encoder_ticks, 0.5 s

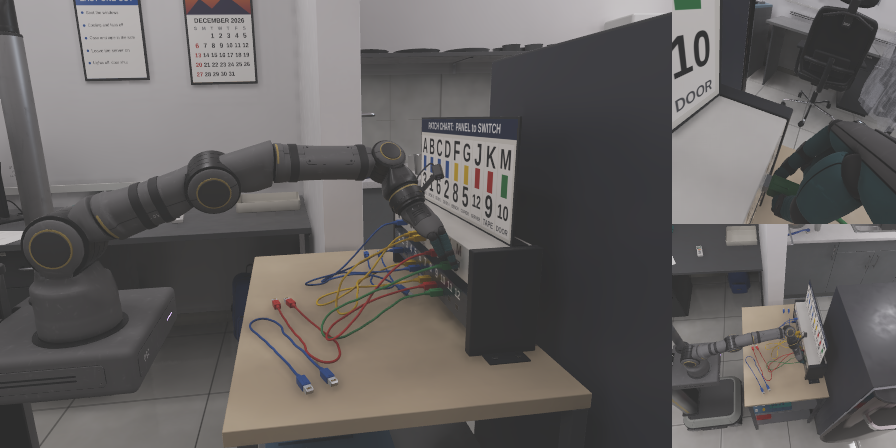R joints 1 63 22 31 118 -75 -57, 708 -61 148, 49 -1 -87, -11 -99 -5, 1, tips 4 33 102, 13 57 106, 6 38 52. Torso joints 484. Base. Camera 432 -774 394, 10 97 -23, 99 -11 -3
2064,2770,2297,2403,3390,1189,1405,1,4,33,102,13,57,106,6,38,52,484,0,0,2048

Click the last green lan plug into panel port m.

2135,2556,2276,2818,3327,1393,1586,12,10,23,104,13,59,105,5,37,59,484,0,0,2048
